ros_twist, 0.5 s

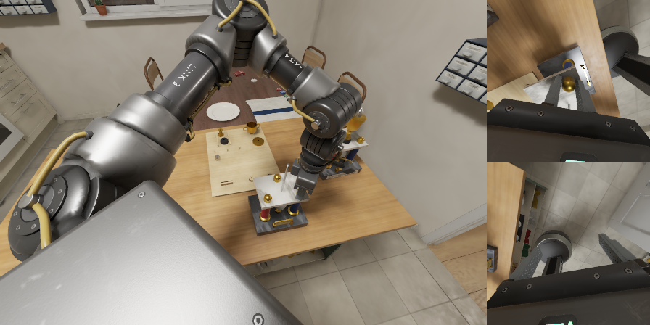R 527 -352 265, 0 0 -100, 0 -100 0, 110. L 463 126 158, 0 0 -100, -97 -26 0, 28. Base. Head 41 48. Camera 110 51 637, 51 44 -74, 65 -76 0

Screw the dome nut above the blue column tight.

right_twist: {linear: {x: 0.000, y: 0.000, z: 0.000}, angular: {x: 0.00, y: 0.00, z: 0.00}}
right_gripper: {position: 0.110}
left_twist: {linear: {x: 0.001, y: 0.000, z: 0.000}, angular: {x: 0.00, y: 0.00, z: 1.77}}
left_gripper: {position: 0.013}
cmd_vel: {linear: {x: 0.000, y: 0.000}, angular: {z: 0.000}}
head: {pan: 0.00, tilt: 0.00}
